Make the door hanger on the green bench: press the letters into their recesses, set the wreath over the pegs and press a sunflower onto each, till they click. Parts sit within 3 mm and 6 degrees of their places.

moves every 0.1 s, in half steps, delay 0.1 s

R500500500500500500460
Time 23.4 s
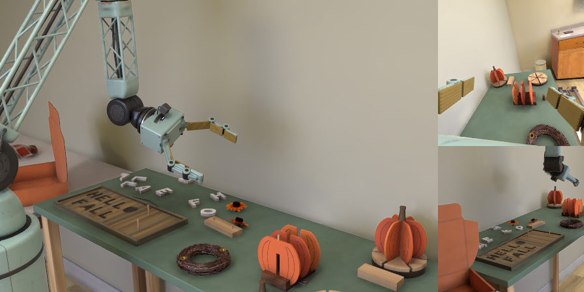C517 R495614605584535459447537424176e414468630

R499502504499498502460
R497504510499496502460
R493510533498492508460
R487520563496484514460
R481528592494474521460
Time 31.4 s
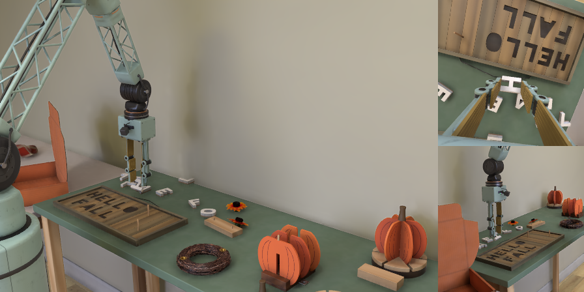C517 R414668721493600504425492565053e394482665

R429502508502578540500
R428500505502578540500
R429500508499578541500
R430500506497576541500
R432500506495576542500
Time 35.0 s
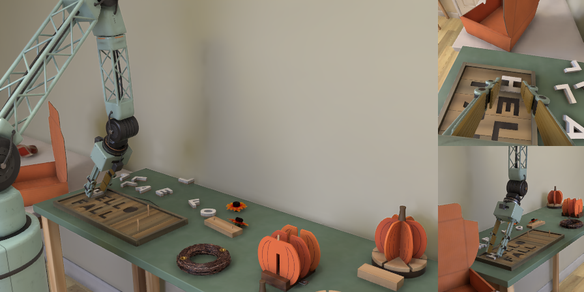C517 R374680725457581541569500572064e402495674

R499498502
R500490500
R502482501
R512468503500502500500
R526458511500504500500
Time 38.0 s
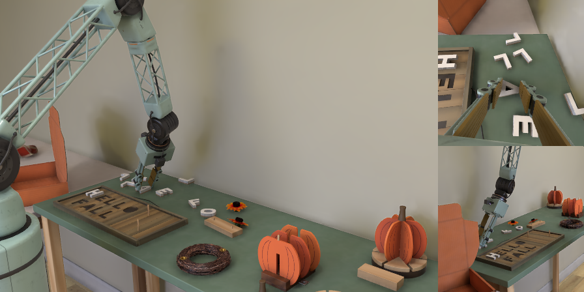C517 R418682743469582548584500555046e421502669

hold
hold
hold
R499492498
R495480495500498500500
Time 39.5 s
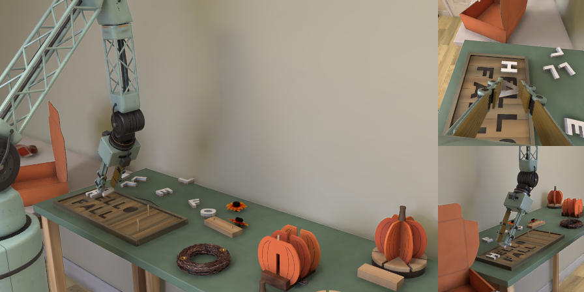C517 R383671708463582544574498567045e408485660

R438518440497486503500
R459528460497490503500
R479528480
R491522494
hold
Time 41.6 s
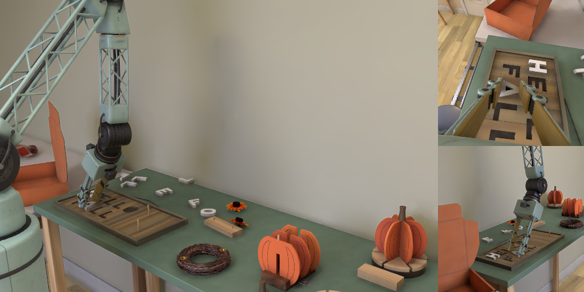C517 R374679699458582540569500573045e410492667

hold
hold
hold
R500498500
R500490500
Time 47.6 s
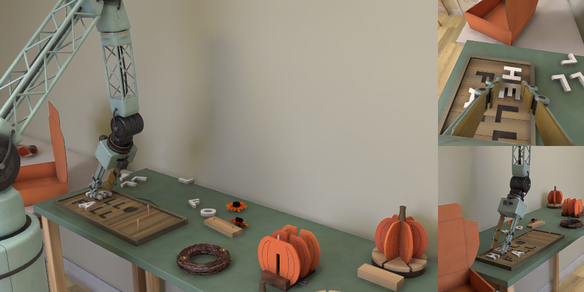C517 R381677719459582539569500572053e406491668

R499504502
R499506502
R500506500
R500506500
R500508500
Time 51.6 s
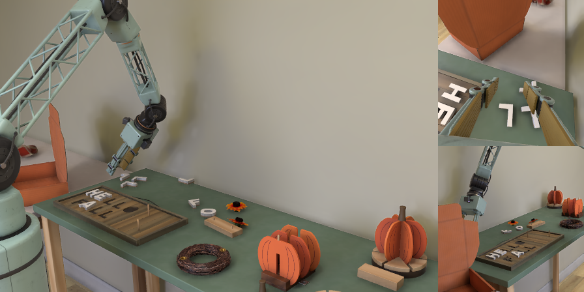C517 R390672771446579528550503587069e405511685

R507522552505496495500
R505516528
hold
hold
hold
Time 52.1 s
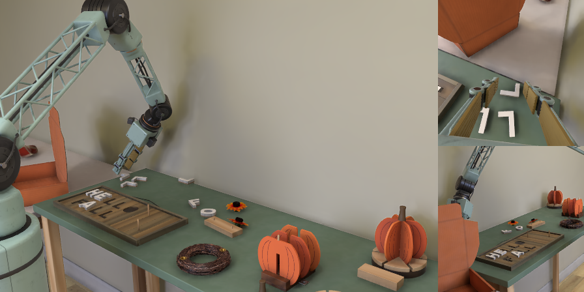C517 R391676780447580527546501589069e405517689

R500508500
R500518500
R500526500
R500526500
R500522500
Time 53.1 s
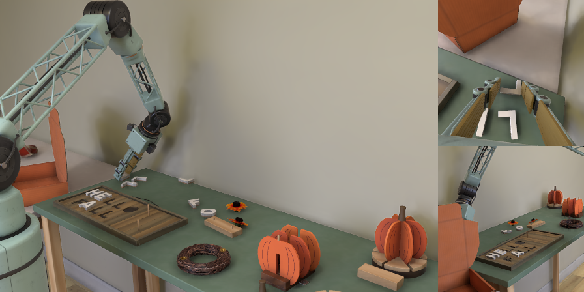C517 R391682780448580529548499588054e406520691

hold
hold
hold
R500498500
R500490500
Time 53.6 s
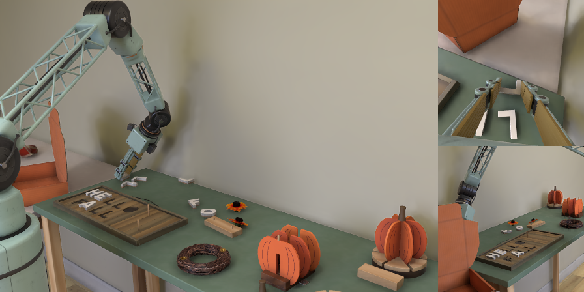C517 R391682780447580529548499588053e406520691

R499478498501498498500
R497456487502490494500
R497440474502480486500
R493442448504462476500
R489462427505444466500
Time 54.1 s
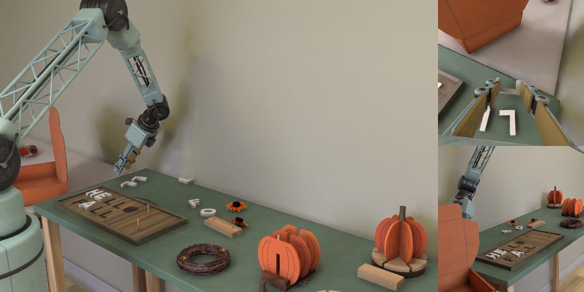C517 R391672777450583526539494592053e401509685

R487484410505430460500
R487494403503422457500
R488500399501416459500
R485502401498414462500
R487502401494412467500
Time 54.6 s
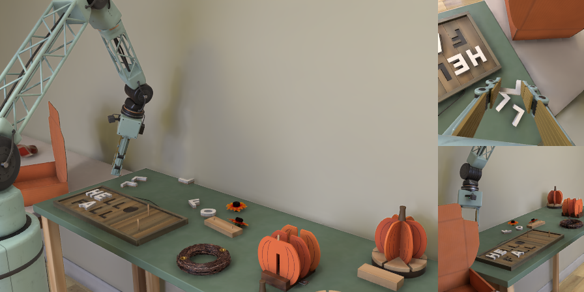C517 R388669753470595508472484595053e387493679

R487500401491410473500
R487500403487410478500
R487502403482412481500
R488502406478412482500
R488500408473412484500
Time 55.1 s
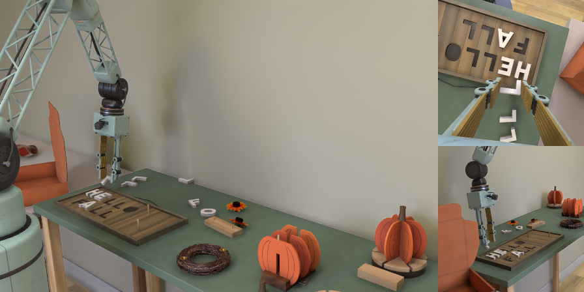C517 R385669728493599487411499546053e373486676

R489500410470412488500
R491500412466414489500
R490500414461414490500
R490502416459416489500
R489502425458424488500
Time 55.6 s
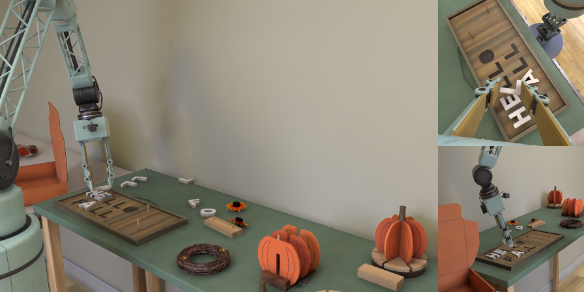C517 R382669705520592467405509469053e357486679

R492506431459432489500
R495524451467450491500
R496540470479468494500
R498542485488484499500
R500530494
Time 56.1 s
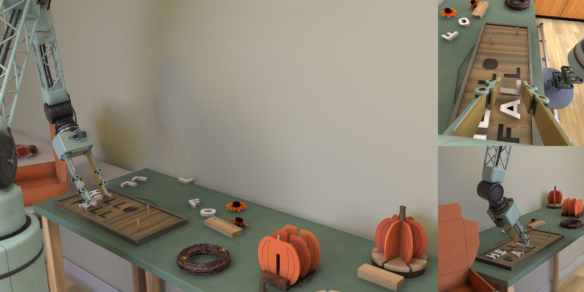C517 R380674692543580459430501428053e344496688

R501516498
R500506500
hold
hold
R500502500
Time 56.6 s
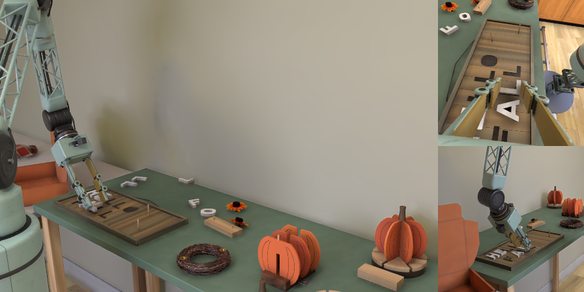C517 R380677692543580459431500428053e344497689

R500504500
R500506500
R500506500
R500506500
R500508500
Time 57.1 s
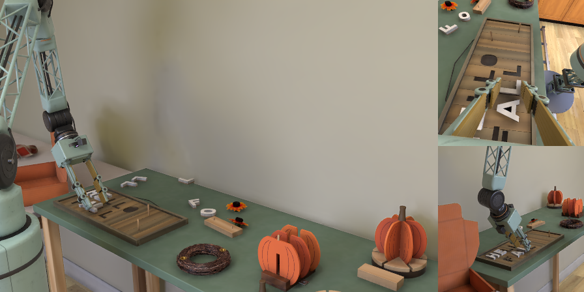C517 R380678692543580459431500428053e344499690

R500508500
R500510500
R500510500
R500516500500500500500
R500522500
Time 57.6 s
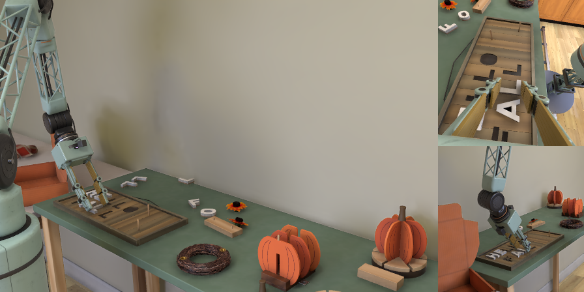C517 R380680692544580458431500428053e344500691

R500526500
R502526499
hold
hold
R502514499
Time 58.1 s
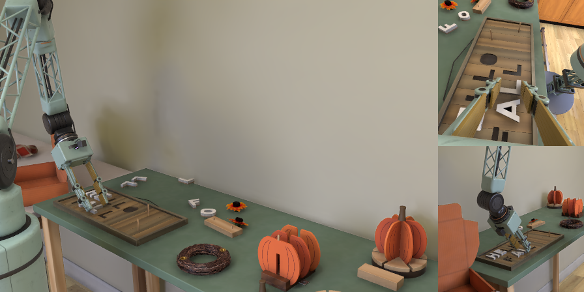C517 R380680692544579458431500428053e344501692

R502504499502500501510
R502502499
hold
R500498500
hold
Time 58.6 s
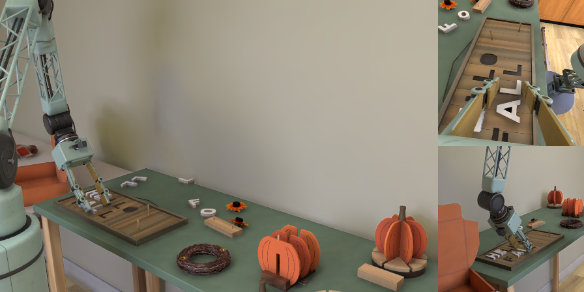C517 R380680691544579458431500428064e344500691

R499488502
R501478504503500503500
R505462518510498509500
R513456537520498518500
R526470571536496528500
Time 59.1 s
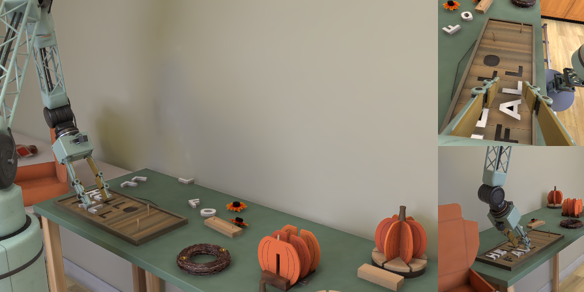C517 R381674694541583462432501427064e345495687

R537488601548492536462
R546498622551486534500
R547498633548480528500
R549498640541474517500
R551500640529472508500
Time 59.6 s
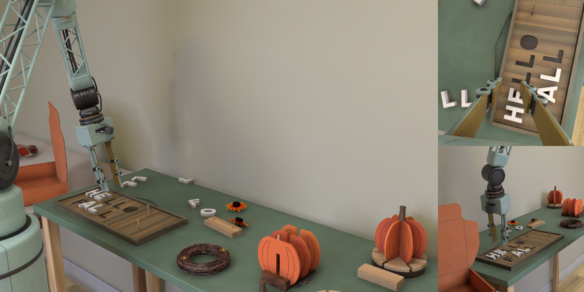C517 R392672725518598503441513420035e367482673

R553500641512472495500
R553500641497472487500
R550502636486474482500
R550504630477476477500
R544514613473482478500
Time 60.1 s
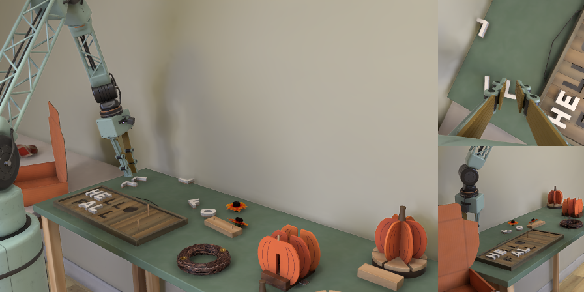C517 R405671760524597500462510408026e370498687

R535524594476488481500
R525526561486492484500
R514522533495496488500
R505512512500498492500
hold
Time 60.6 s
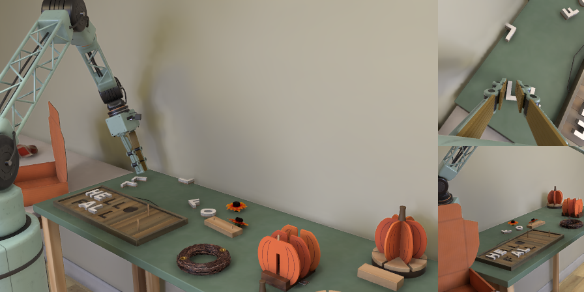C517 R411676774533593487468499405026e369516700

R498502501502498499500
hold
R500500500
R502502501
R502508501
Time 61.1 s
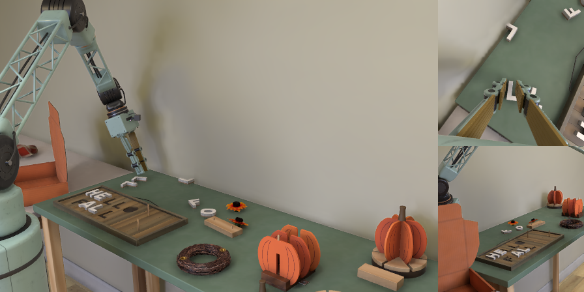C517 R410676774534593489469500405026e368516700

R502518501
R500526500
R500526500
R500522500
R500516500502500501475
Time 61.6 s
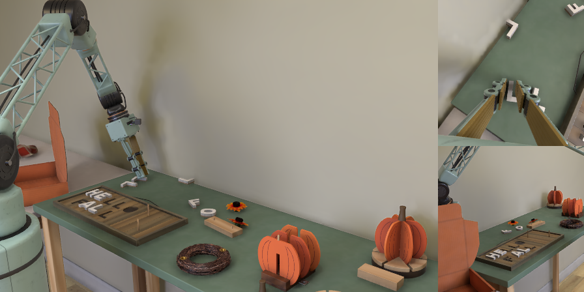C517 R411681774534593489468500405026e369518701

R500508500
hold
hold
hold
hold
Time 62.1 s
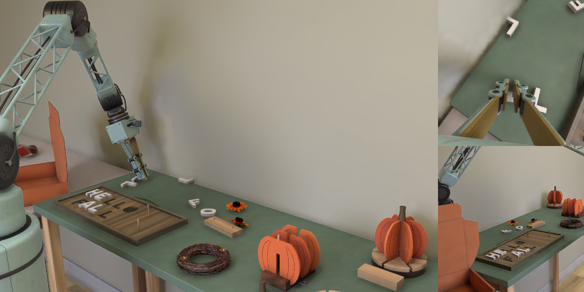C517 R411683774534594489468501405011e369519702

hold
hold
hold
R501490498501498498500
R499478496501496498500
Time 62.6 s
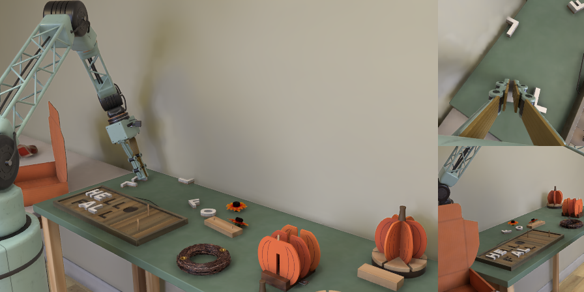C517 R411682774534593489469501405010e369519701

R493458479502486494500
R487446463503476488500
R482452443506466485500
R479474434506460487500
R476494429503456490500
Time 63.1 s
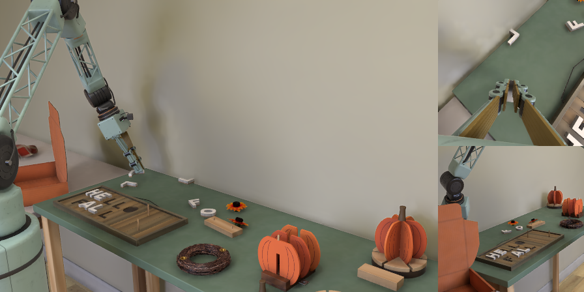C517 R408672764543590504493508401010e362501691

R474496427498458493500
R477498425495460497500
R477500425492460498500
R475500423490460497500
R474500420490460497500
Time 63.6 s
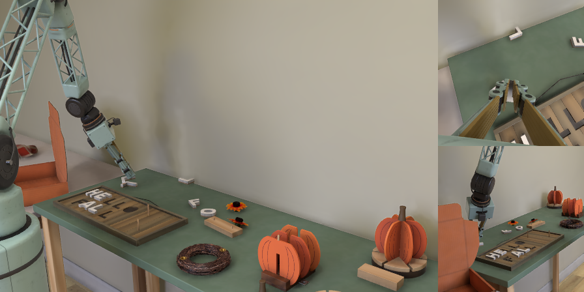C517 R400672744543588520532506405010e359489681

R474502420490462499500
R474502418489462501500
R475502417489462503500
R475504417488464507500
R476506421487468511500
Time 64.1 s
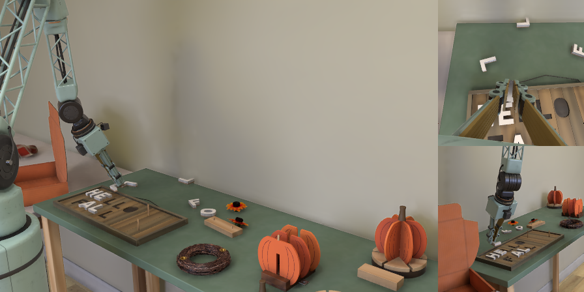C517 R393672723535590527563500422010e360481673

R480518435489476511500
R486528453491484510500
R494530476494492507500
R500522492497496503500
R500512500
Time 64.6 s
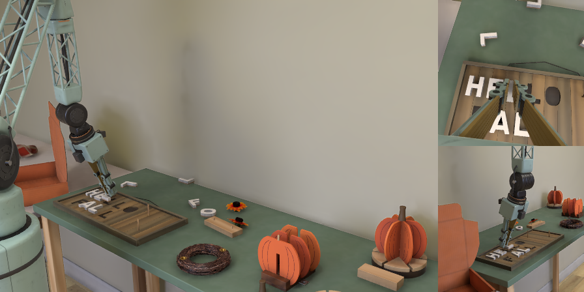C517 R390677712525593526573500431010e365482673

hold
R500500500
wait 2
R501502502
R501504502
R502506501
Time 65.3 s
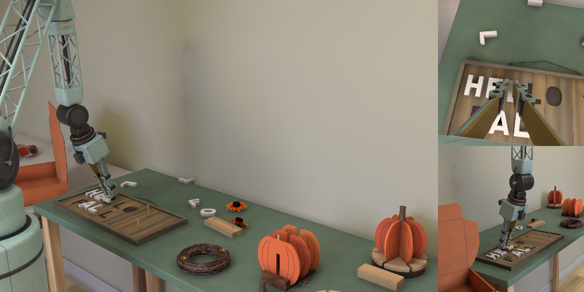C517 R390678713525593526573500431010e366482674

R502506501
R502506501
R500508500
R500508500
R500508500
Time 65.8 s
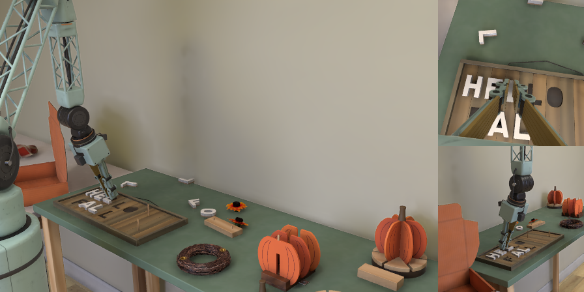C517 R390680713525593526573500431010e366484675

R500510500
R499512502
R499518502
R500522500
R502522501501500502500
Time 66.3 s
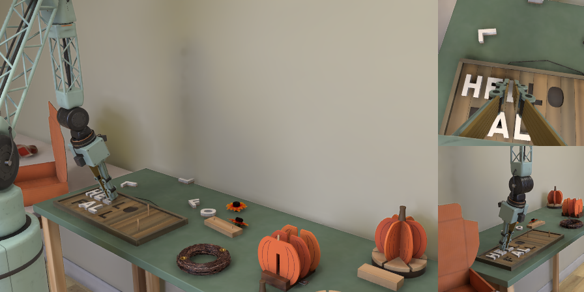C517 R390681713525593526573499431010e366485676

R502522501
hold
hold
R502510501
R502502501500500500510
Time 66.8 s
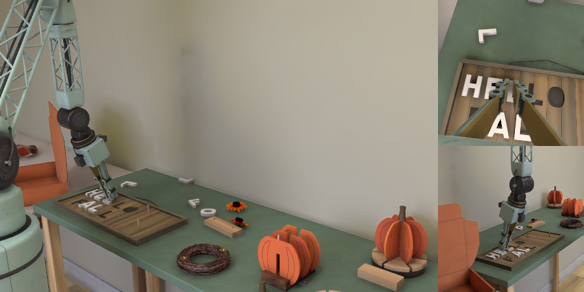C517 R390681713525593526573500431010e366485676

R502500501500500500507
hold
hold
R500498500
R499488502
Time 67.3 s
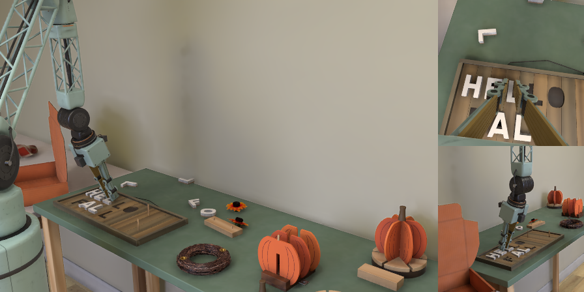C517 R390681713525593526573500431017e367485676

R501476504
R505462520502496499500
R509456542505492495500
R518468578510486492500
R525486608513482489540
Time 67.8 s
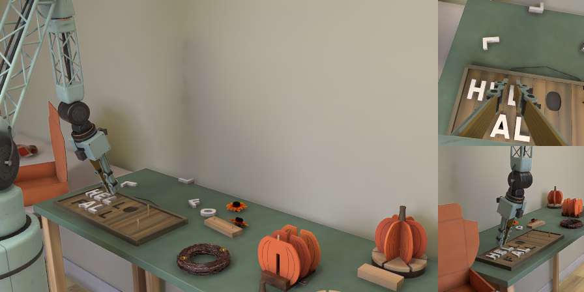C517 R391672719526592530575500434018e366479670

R531500631518478486540
R529502636521478485540
R525508623520480487540
R522520603519484491532
R515520566514488493500
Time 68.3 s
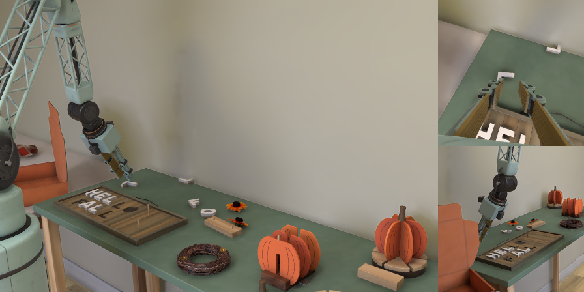C517 R398673751528584546586499448058e369490680

R508514533512494495500
R501508511
R499504504504498499500
hold
hold
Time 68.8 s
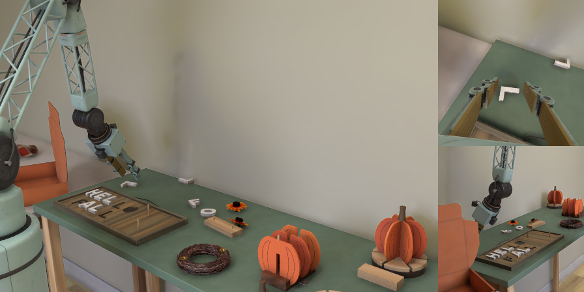C517 R400676757528581551588500452068e370493683

R499510498
R501518498
R500526500
R500526500
R498520499
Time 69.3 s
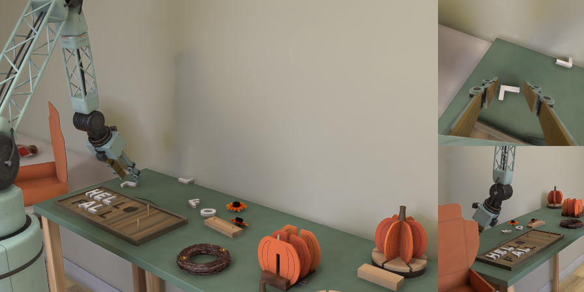C517 R400680757528581552588500452068e371497686

R500514500500500500475
R500508500
hold
hold
hold
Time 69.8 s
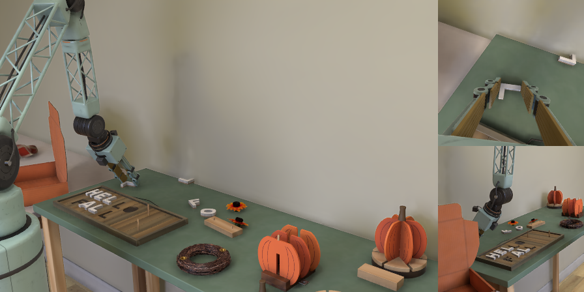C517 R400682757528581552588500452055e371499688

hold
hold
hold
R500498500
R500490500
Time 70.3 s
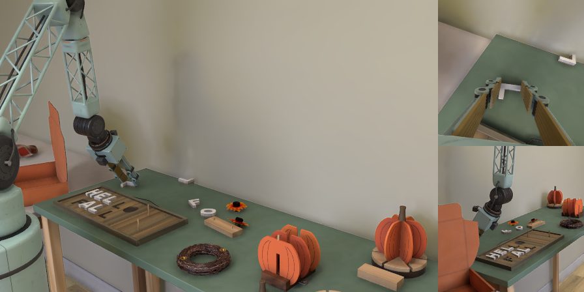C517 R400682757528581552588500452053e371499688

R501478498500502500500
R500454494501510502500
R499438487502520507500
R499444479503538511500
R503462474505554514500
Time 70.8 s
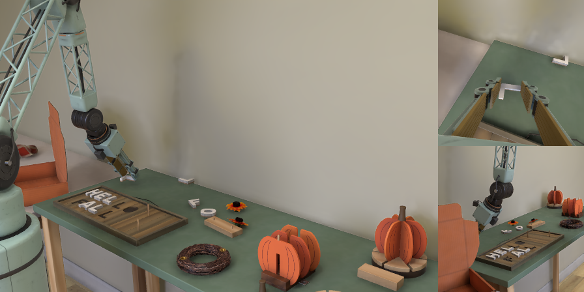C517 R400674756530581551584503446053e369492682

R502484469504564516500
R501494465506568516500
R502502463508572517500
R502504463509574519500
R502502463509574519500
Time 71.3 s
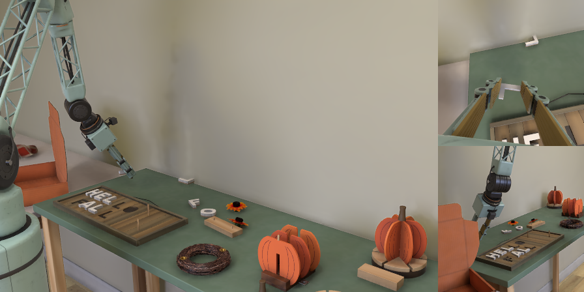C517 R400668747542584535536520409053e360486678

R502502463509574521500
R500504463511576522500
R500504463513578522500
R502504463513578522500
R502502463512580524500
